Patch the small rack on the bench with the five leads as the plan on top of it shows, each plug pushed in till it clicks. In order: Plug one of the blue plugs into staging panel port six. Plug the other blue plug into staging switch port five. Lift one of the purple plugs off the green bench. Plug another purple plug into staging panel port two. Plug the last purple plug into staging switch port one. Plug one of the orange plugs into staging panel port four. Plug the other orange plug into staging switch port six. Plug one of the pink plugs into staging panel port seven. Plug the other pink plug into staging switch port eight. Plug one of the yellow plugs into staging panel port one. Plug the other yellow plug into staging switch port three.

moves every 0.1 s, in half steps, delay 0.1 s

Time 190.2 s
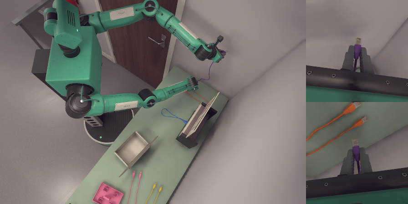C570 R595824410527589537444483581012e499750349 L619720414578550536542500409013e503680453

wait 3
R486488484494494499500
R480482471486486498500
R479482463478476497500
R479482461470468498500
R479482461462464497500
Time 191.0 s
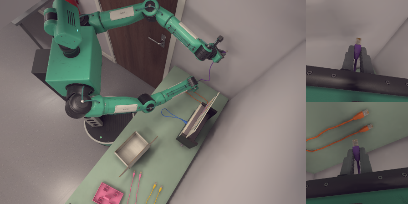C570 R591821403523594526431497572012e499755342 L619720414578550536542500409013e503680453

R479484459460460496500
R481488459458458496500
R483490461458460496500
R483490461460460496500
R485490464460462496500
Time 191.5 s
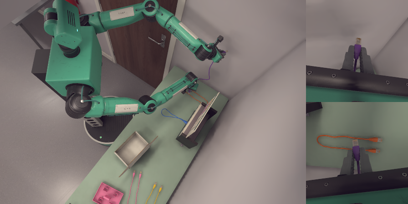C570 R587818392522598496409521537012e500754339 L619720414578550536542500409013e503680453

R487494466462464497500
R486494468464464497500e507492493 L494500497500502500500
R486496468464464497500e506496489 L491520491500506500500e504510499
R490498468466466497500e501498494 L486544484500510502500e504516503
R490502472468468498500 L481566477501518506500e504526513
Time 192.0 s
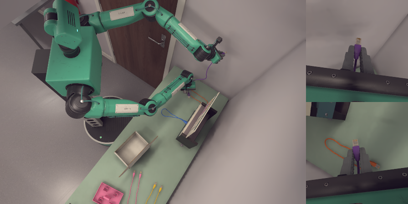C570 R585817384530591471405530495012e501754335 L618725412580551533538500408013e503680454

R489502474468468496500 L475584474501524508500e505536523
R491502477470470496500 L467600475499532510500e503538537
R491502477470472498500 L459608478498538512500
R491504479472472498500 L454608485500540514500
R493506479472474496500 L448604493500540514500
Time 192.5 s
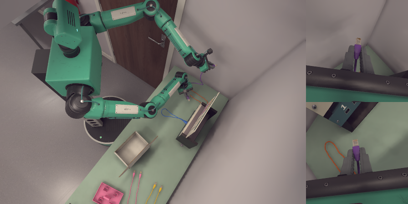C570 R582819377544578456413524457012e500756330 L608756407580560505504503400013e503689466

R495506481474476496500 L447594501498538514500
R494508483476476499500 L447586507498536512500e489534549
R492508483478476499500 L450576513499532510500e488522541
R492508483478478497500 L451568515501528510500e489522535
R494508483478478497500 L453556516501524508500
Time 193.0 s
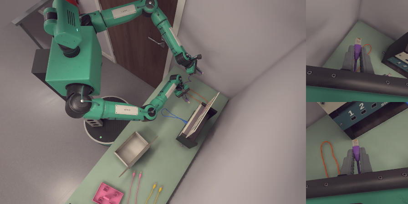C570 R581821373555568451425514436012e500757326 L596776409573567483476502403013e499697480

R494508483480480499500 L457550516499520506500
R494508483482482500500 L461544517499516506500
R494508485484482498500 L465538517499512504500
R496506483484484498500 L470530514499510504500
R497506481486486498500 L476524511502508502500
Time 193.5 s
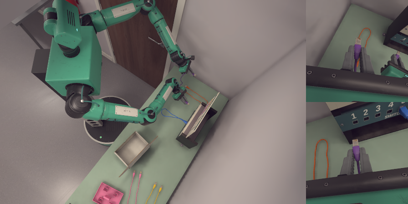C570 R581824368565557450439501421012e500758321 L586788415566570472461500408013e496701489

R501508480490490499500 L485512504
R505510477494494499500
R512508475 L498498500500500502500
R513504478
R515500482
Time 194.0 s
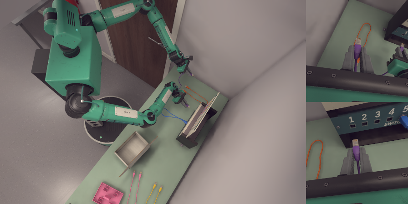C570 R583826363567555451442498419012e499759318 L585790415565571472460500408013e496701490

R514498486
R507496493
hold
L496498497
R498498498
hold
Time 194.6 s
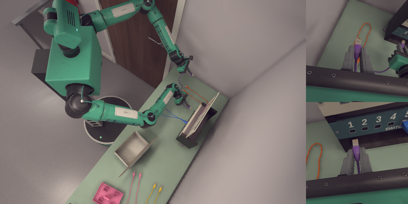C570 R585826361567555451442499419012e500758317 L585790415565571472460500408013e496701490

hold
R507500495496492497500
R516504490493482495500
R520504487493480495500
R520502487493482495500
R518500486496488497500
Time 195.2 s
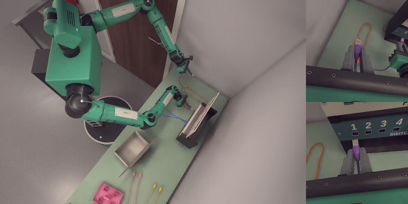C570 R590828359575550457453495412012e500758314 L585790415565571472460500408013e496701490

R514498488
R507498493
hold
hold
hold
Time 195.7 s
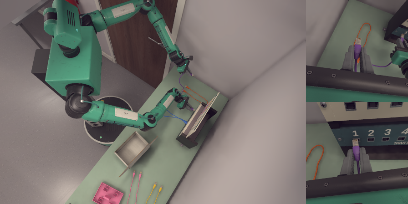C570 R592828358576550459455495411012e500757313 L585790415565571472460500408013e496701490

R498498498
hold
R499498496
R497500494
R495502493
R495504493
R497502495
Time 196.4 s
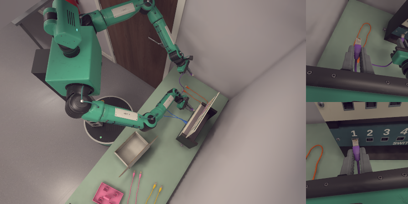C570 R592828357577549459455495411012e500758312 L585790415565571472460500408013e496701490

hold
R499500496503504505500
R501500496505506507500
R503496496509510511500
R504494499514514516500
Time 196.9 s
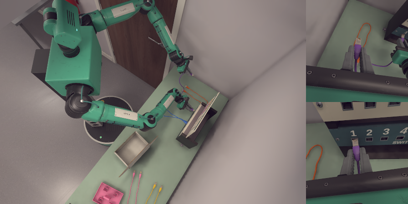C570 R592828357572555458452496413012e500757313 L585790415565571472460500408013e496701490

R506492499516516518500
R508490499516514518500
R508492497509508511500
hold
hold
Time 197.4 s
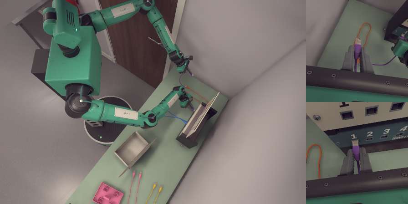C570 R593827357560567457443498418012e501755316 L585790415565571472460500408013e496701489

hold
R507498493
R514498488
R516498486
R518498486
